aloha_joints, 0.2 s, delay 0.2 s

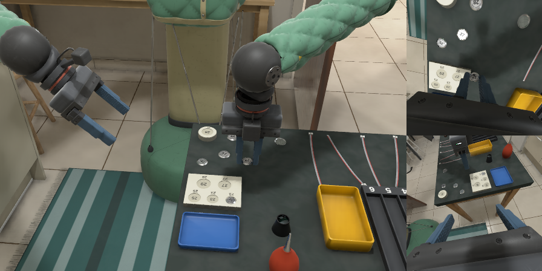R joints 80 36 -79 82 -64 62 -53, 906 -50 139, 1 70 -71, 100 0 0, 96. L joints 95 36 -104 83 95 -80 46, 901 217 65, -1 0 -100, 0 100 0, 22. Torso joints 583. Camera 1536 179 600, -79 -7 -61, -9 100 0
[1.663, 0.626, -1.822, 1.442, 1.666, -1.394, 0.801, 0.20, 1.398, 0.637, -1.385, 1.435, -1.118, 1.088, -0.923, 0.87, 0.583]

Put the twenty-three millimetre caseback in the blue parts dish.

[1.635, 0.437, -1.802, 1.132, 1.700, -1.415, 0.680, 0.18, 1.404, 0.638, -1.384, 1.438, -1.118, 1.091, -0.917, 0.87, 0.577]
